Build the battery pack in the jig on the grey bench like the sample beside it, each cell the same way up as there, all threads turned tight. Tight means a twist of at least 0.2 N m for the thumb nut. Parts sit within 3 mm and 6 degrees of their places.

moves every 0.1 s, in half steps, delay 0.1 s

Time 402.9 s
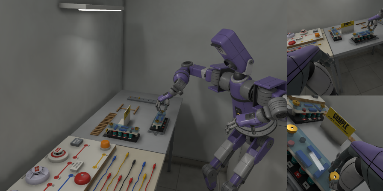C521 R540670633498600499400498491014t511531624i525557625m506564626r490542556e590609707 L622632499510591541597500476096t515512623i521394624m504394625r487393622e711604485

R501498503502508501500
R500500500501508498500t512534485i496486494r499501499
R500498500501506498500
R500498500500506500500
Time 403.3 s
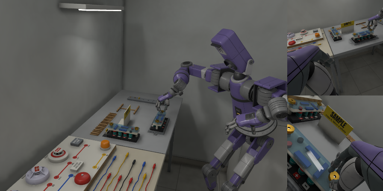C521 R540670633498600500400498496014t511532624i525558625m505563625r490543556e588609706 L622632499510591541597500476096t515512623i521394624m504394625r487393622e711604485

R500498500499508502500
R500498500500508500500
R500498500500510500500t513533484i496484493
R500498500500514500500
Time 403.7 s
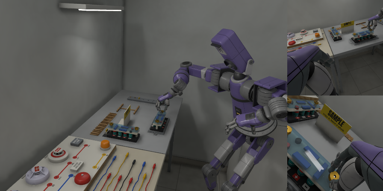C521 R540670633498600500400498501014t511532624i525558625m505563625r489543555e587609705 L622632499510591541597500476096t515512623i521394624m504394625r487393622e711604485

R500498500500514500500
R498498499500512500500e484492491
R498498499500508500500
R498498499500506500500t515533485i494484493m500480490
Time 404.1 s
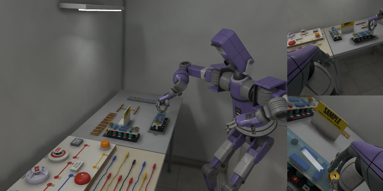C521 R541670633498600500400498509013t511533623i526558625m505563625r489543555e585609704 L622632499510591541597500476096t515512623i521394624m504394625r487393622e711603485

R500498500500508500500
R500498500500508500500
R500498500500506500500
R500500500500498500500t517534484
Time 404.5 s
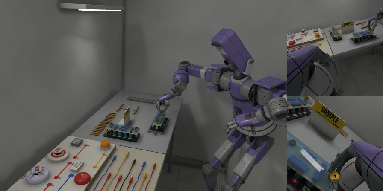C521 R540670633498600500401498513014t511532624i525558625m507564625r489543555e584608703 L622632499510591541597500476096t515512623i521394624m504394625r487393622e711603485

hold
hold
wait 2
Rt510520493i497490496m499488495
R500500500500500500500t501502500i500499500m500499500
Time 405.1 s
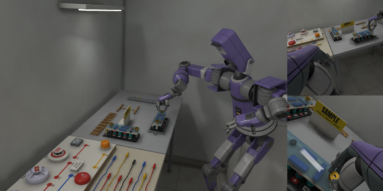C521 R540670633498600500401498512014t512532624i525558625m507564625r489543555e584608703 L622632499510591541597500476096t515512623i521394624m504394625r487393622e711603485

R500500500500498500500t500499500i500501500m500501500
R500500500500498500500t500499500i500502500m500501500
R500500500500498500500t501499500i499502500m500502500
R500498500500498500500t501498500i500503500m500502500
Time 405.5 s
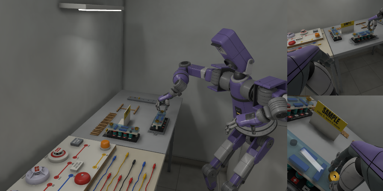C521 R540670633498600500401498510019t510529624i526560625m506566626r489543555e584608703 L622632499510591541597500476096t515512623i521394624m504394625r487393622e711603485

R500486500500502500500t502493500i500510500m500508500r500498503
R500474500500506500500t503492500i500512499m500507499r500499505
R500466500t503495500i498509499m500504499r501499505
R500466500t502499500i498502500m500499500r501499506
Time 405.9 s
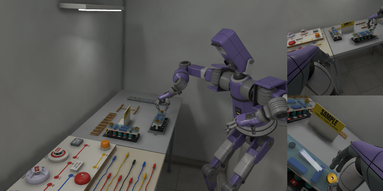C521 R540667633498600500401498512034t513523624i525570625m506573625r489542559e585608703 L622632499510591541597500476096t515512623i521394624m504394625r487393622e711603485

R500470500r500499505
R500476500t501501500m500498500r500499504
R500488500r500499503
hold
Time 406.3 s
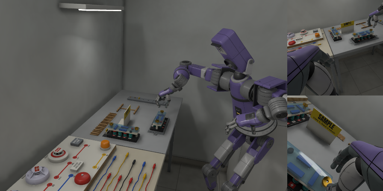C521 R540661633498600500401498512033t515523624i524571625m506571625r490541565e585607704 L622632499510591541597500476096t515512623i521394624m504394625r487393622e711603485

hold
R500500500
hold
Rt500496501i500505501m500496498
Rt500486502i498517502m499483487
Rt500474501i494526501m499475469
Rt500470498i493527498m500478460
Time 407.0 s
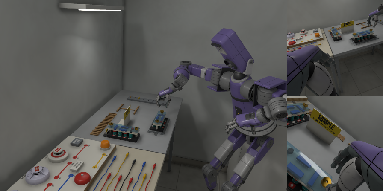C521 R540661633498600500401498512037t515518625i523577626m506564621r490540566e585607704 L622632499510591541597500476096t515512623i521394624m504394625r487393622e711603485

Ri494519496m501490468
Rt500488497m501498480
hold
Rm500500495
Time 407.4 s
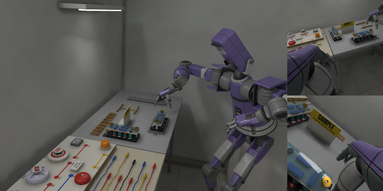C521 R540661633498600500401498512070t515489623i516605624m506543579r490540566e585607704 L622632499510591541597500476096t515512623i521394624m504394625r487393622e711603485

hold
hold
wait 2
R494490513509496504500t500508502i499491502
R486482531521488507500t500514502i499485502
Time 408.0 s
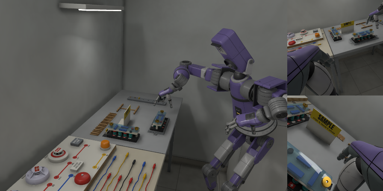C521 R540661633498600500401498512072t515487623i516606624m506543574r490540566e585607704 L622632499510591541597500476096t515512623i521394624m504394625r487393622e711603485

R476482559535478516500t500516501i499483501
R467490584545470522500t500512500i500488500
R459498605551464527500t500510500i500489500
R456506616550462529500t500512500i500487500e599510547
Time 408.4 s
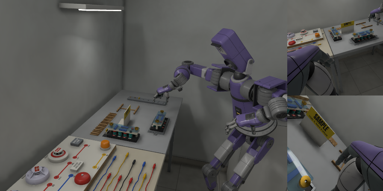C521 R535657645485596522401486496047t515504624i515588625m506543574r490540566e592608708 L622632499510591541597500476096t515512623i521394624m504394625r487393622e711603485

R452510625545460531500t500513500i500488500e616510545 Le499506497
R451512629540458529500t500511500i500488500e619504538
R451516629535456525500t500509500i500495500
R451522634530456520500t500508500i500495500
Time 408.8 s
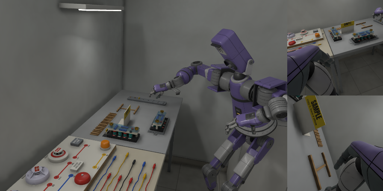C521 R523658671456579543412472461026t515517625i515574625m506543574r490540566e614609717 L622632499510591541597500477096t515512623i521394624m504394625r487393622e711604485

R452524630527456514500t501502499i501494499
R450526631525454509500t501512497i502482496m500500498r500500498
R450530631523452502500t501500500i500499500m500501500r500501500
R452534625521452496500t501511498i501492498m500500499r500500499
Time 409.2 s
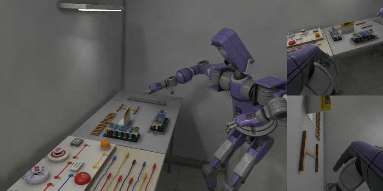C521 R511662699434563540433475430014t515525624i516565624m506543574r490540566e625609719 L622632499510591541597500476096t515512623i521394624m504394625r487393622e711603485

R459534606520458494500t500496501i499507502m500500501r500500501
R466534590519464493500t499497501i499505501
R470536576518470490500m500500501
R479530556512478492500
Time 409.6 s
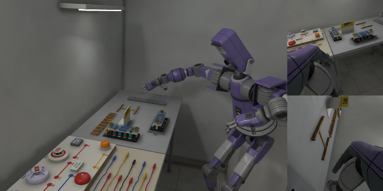C521 R502670722425560527459489410012t516527624i516565625m506543574r490540566e613614717 L622632499510591541597500477096t515512623i521394624m504394625r487393622e711603485

R487526534509488495500
R494524524506494496500
R494522524506494496500
R493522516505496498500
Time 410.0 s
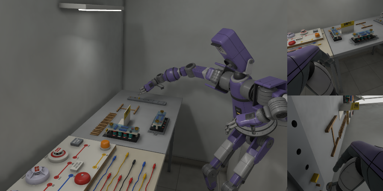C521 R499675730424562522470497405016t515525624i515568625m506544574r490540566e598613711 L622632499510591541597500476096t515512623i521394624m504394625r487393622e711603485

R494522504
R497514501
hold
hold
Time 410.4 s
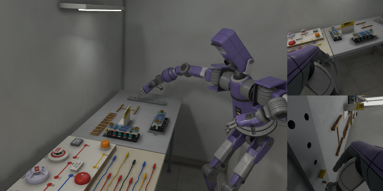C521 R498680732424562522472499404016t515525624i515568625m506544574r490540566e589613706 L622632499510591541597500476096t515512623i521394624m504394625r487393622e711603485

hold
R498510499
R498520499
R499524497502498501500
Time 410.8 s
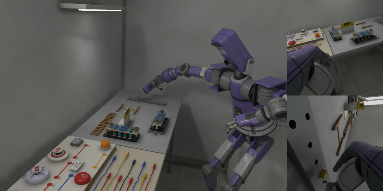C521 R498680732425562522471499404016t515525624i515568625m506544574r490540566e588613705 L622632499510591541597500476096t515512623i521394624m504394625r487393622e711603485

R498522499
R500516500
R500512500
hold
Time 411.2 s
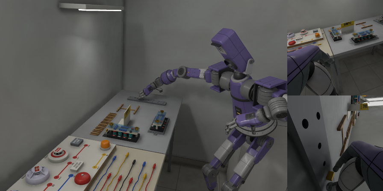C521 R497685732424561522472500404016t515525624i515568625m506544574r490540566e585617702 L622632499510591541597500476096t515512623i521394624m504394625r487393622e711603485

hold
hold
R501502498
Re506500505
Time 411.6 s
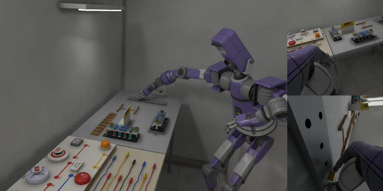C521 R497686732424561522472500404016t515525624i515568625m506544574r490540566e584618702 L622632499510591541597500476096t515512623i521394624m504394625r487393622e711603485

R499502497
R500502500
L500500500
hold
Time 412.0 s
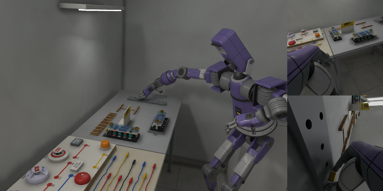C521 R497686731424561522472500404016t515525624i515568625m506544574r490540566e585618702 L622632499510591541597500476096t515512623i521394624m504394625r487393622e711604485

Rt500504500i500498500
Rt500506500i500496500
Rt500506500i500496500
Rt500505500i500495500
Rt500499500i500495500
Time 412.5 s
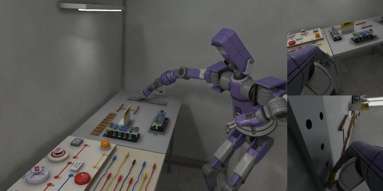C521 R497686731424561522472500404009t515530625i515564625m506544574r490540566e585618702 L622632499510591541597500476096t515512623i521394624m504394625r487393622e711604485

Rt500499500i500497500
Rt501506498i501496498r500500499
Rt501514496i501492497m500500497r500500497
R500498500t502517495i502488496
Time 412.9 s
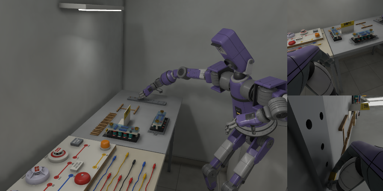C521 R497686731424561522472500404008t515530624i516562625m506544574r490540566e585618702 L622632499510591541597500476096t515512623i521394624m504394625r487393622e711604485

R500488500m500500497r500500497
R502476496t501514496i502487496m500500497r500500497
R511468481500490500500t501513496m500500497
R523462458498476499500m500500497r500500497
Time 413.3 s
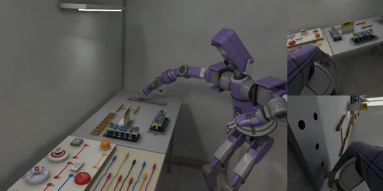C521 R498683731424561522473500404006t515532624i515562625m506544570r490540561e587615704 L622632499510591541597500476096t515512623i521394624m504394625r487393622e711604485

R540464426498460499500e562476539
R553468401500446500500m500500497r500501497
R559474388500438500500
R562482383498434499500e522486510 Le499500502
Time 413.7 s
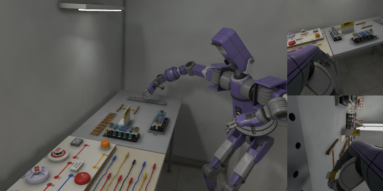C521 R507675713421561497504500400006t515532624i515562625m506544567r490541558e599610712 L622632499510591541597500476096t515512623i521394624m504394625r487393622e711603485

R560488382499434497500m500500497r500501498
R561492378499432497500
R559496379498432499500
R560498376498432499500m500501499r500501499
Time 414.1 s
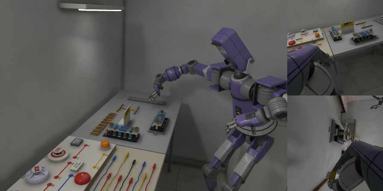C521 R520673687431561461549500413006t515532624i515562625m507544564r490542556e603608714 L622632499510591541597500476096t515512623i521394624m504394625r487393622e711603485

R558502377499434497500
R558504377499434497500
R555510378499434497500
R551516387501438498500
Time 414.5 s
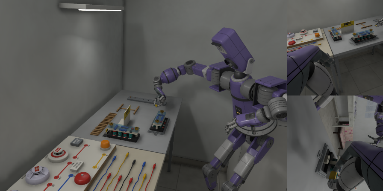C521 R533673660457561434584500446006t515532624i515562625m507545563r490543555e597608711 L622632499510591541597500476096t515512623i521394624m504394625r487393622e711603485

R539522408501450498500
R529526436498466499500
R517524468498482499500
R505520489
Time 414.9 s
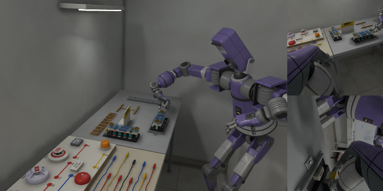C521 R542678642481561423597500475006t515532624i515562625m507545563r490543555e587610705 L622632499510591541597500476096t515512623i521394624m504394625r487393622e711603485

R500512500
hold
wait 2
R497502501501502498500
R497504501503502497500
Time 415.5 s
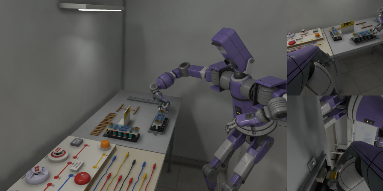C521 R543680642481562423597500476006t515532624i515562625m507545563r490543555e586611704 L622632499510591541597500476096t515512623i521394624m504394625r487393622e711603485

R498506499
R500504500
R500504500
R500504500
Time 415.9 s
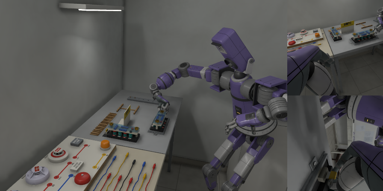C521 R542681642481563425597499475006t515532624i515562625m507545563r490543555e585611703 L622632499510591541597500476096t515512623i521394624m504394625r487393622e711603485

R500506500
R500506500
hold
hold
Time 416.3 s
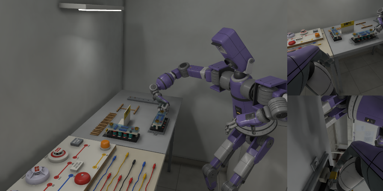C521 R542682642481563424597499475006t514532624i515562625m507545563r490543555e585612703 L622632499510591541597500476096t515512623i521394624m504394625r487393622e711603485

hold
R499500502
R499496502
R500496500498500499500
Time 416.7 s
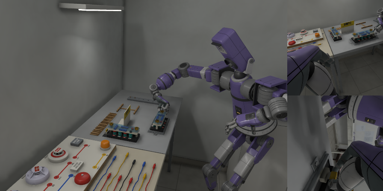C521 R542682642481563424597499475006t514532624i515562625m507545563r490543555e585612703 L622632499510591541597500476096t515512623i521394624m504394625r487393622e711603485

R502498496
R500500496498502499500
R499504497
R500506500
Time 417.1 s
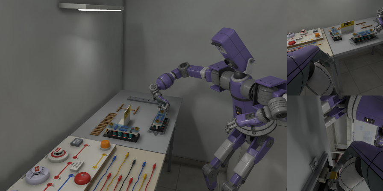C521 R542681642481562424597498475006t514532624i515562625m507545563r490543555e585612703 L622632499510591541597500476096t515512623i521394624m504394625r487393622e711603485

R502506501
R500504500
Rt503512497
R500502500
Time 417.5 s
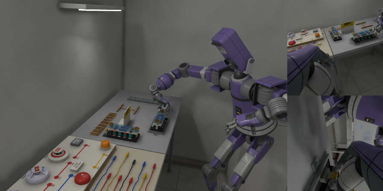C521 R542682642481562424597498474006t514533624i515562625m507545563r490543555e585612703 L622632499510591541597500476096t515512623i521394624m504394625r487393622e711603485

hold
hold
R500500500
R500496500
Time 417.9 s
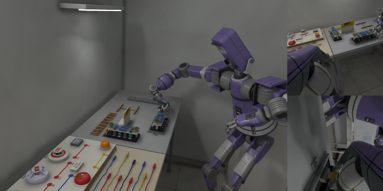C521 R542682642481562424597498474006t514532624i515562625m507545563r490543555e585612703 L622632499510591541597500476096t515512623i521394624m504394625r487393622e711603485

R499496502496500498500
R499496502491500496500
R500500500491500496500
R498504499
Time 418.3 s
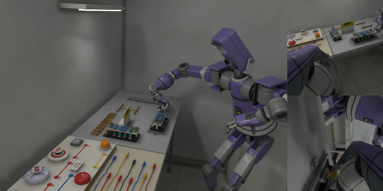C521 R542681642482560422597496474006t515532624i515562625m507545563r490543555e584612703 L622632499510591541597500476096t515512623i521394624m504394625r487393622e711603485

R500508500
hold
R500506500
hold
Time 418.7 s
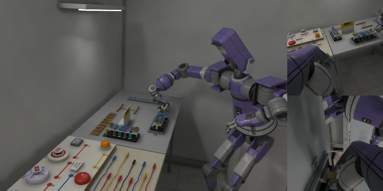C521 R542682642482558421597494474006t515532624i515562625m507545563r490543555e584613702 L622632499510591541597500476096t515512623i521394624m504394625r487393622e711603485

hold
hold
Rm499500503
hold
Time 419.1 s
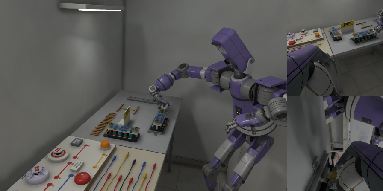C521 R542682642482558421597494474006t514532624i515562625m507545563r490543555e583613702 L622632499510591541597500476096t515512623i521394624m504394625r487393622e711603485

Rm500500503
Rm500500503
Rm500500503
Rm500500503
Rm500500503
Rm500500503
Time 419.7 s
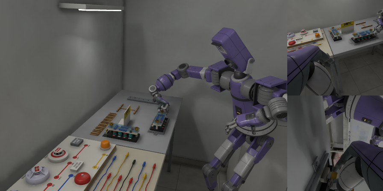C521 R542682642482558421597494474006t514532624i515562625m506544569r490543555e583613702 L622632499510591541597500476096t515512623i521394624m504394625r487393622e711603485

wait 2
Rm500501508
hold
Rm499500508
Rm499499506
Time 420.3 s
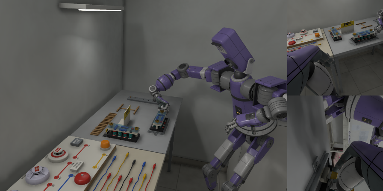C521 R542682642482558421597494474006t514532624i515562625m506545577r490543555e583613702 L622632499510591541597500476096t515512623i521394624m504394625r487393622e711603485

Rm500498505
Rm500499505
Rm500494501
Rm500499505
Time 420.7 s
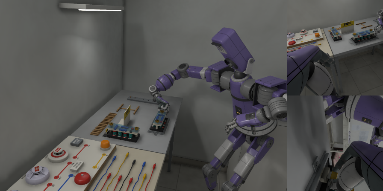C521 R542682642482558421597494474005t514532624i515562625m506543584r490543555e583613702 L622632499510591541597500476096t515512623i521394624m504394625r487393622e711603485

Rm500500506
Rm500501507
Rm500500506
Rm500500506
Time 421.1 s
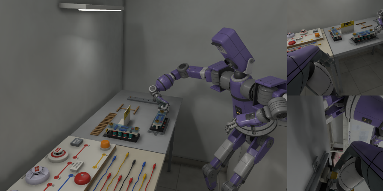C521 R542682642482558421597494474005t514532624i515562625m506542590r490543555e583613702 L622632499510591541597500476096t515512623i521394624m504394625r487393622e711603485

Rm500500506
Rm499500506
hold
hold
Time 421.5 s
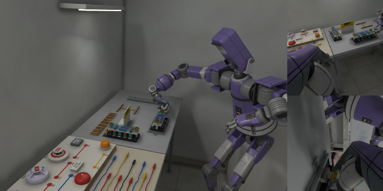C521 R542682642482558421597494474004t514532624i515562625m506541598r490543555e583613702 L622632499510591541597500476096t515512623i521394624m504394625r487393622e711603485

Rm500499505
hold
Rm500500505
Rm500501505
Rm500501505
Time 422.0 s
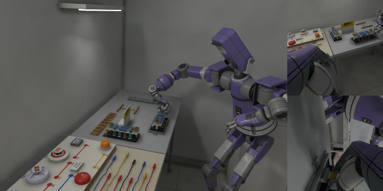C521 R542682642482558421597494474004t514532624i515562625m505541605r490543555e583613702 L622632499510591541597500476096t515512623i521394624m504394625r487393622e711603485

Rm500501505
hold
hold
Rm500503505
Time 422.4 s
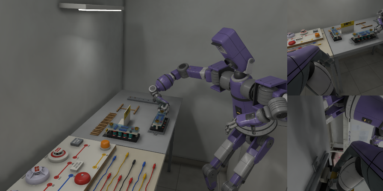C521 R542682642482558421597494474005t514532624i515562625m505542611r490543555e583613702 L622632499510591541597500476096t515512623i521394624m504394625r487393622e711603485

Rm500503506
Rm500504506
Rm500505506
Rt501513496m500507507
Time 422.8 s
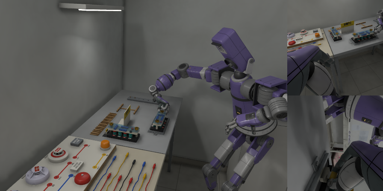C521 R542682642482558421597494474006t516532624i516561625m505543615r490543555e583613702 L622632499510591541597500476096t515512623i521394624m504394625r487393622e711603485

R502504501m500509507
hold
hold
hold
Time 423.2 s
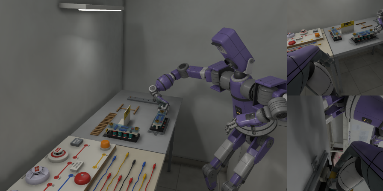C521 R542682641482558421597495474007t516532624i516562625m505545618r490543555e583613702 L622632499510591541597500476096t515512623i521394624m504394625r487393622e711603485

hold
R501504503
hold
hold
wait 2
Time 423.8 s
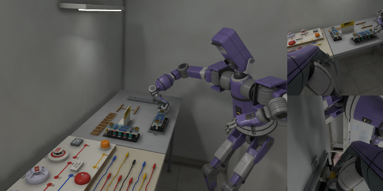C521 R542682641482558421597495474007t517532624i516562625m505546618r490543555e583613702 L622632499510591541597500476096t515512623i521394624m504394625r487393622e711603485

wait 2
R504506502
R504508502
R503512503
R503514503
